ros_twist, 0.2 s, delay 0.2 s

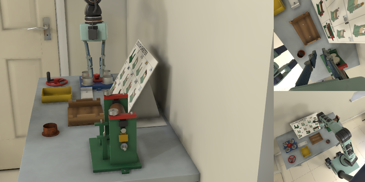R 560 61 226, 1 -6 -100, 99 -17 2, 26. Base. Camera 477 -1395 658, 15 93 -33, 99 -16 -1

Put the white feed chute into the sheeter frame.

twist: {linear: {x: -0.032, y: 0.199, z: -0.067}, angular: {x: -0.06, y: -0.01, z: 1.25}}
gripper: {position: 0.026}
cmd_vel: {linear: {x: 0.000, y: 0.000}, angular: {z: 0.00}}
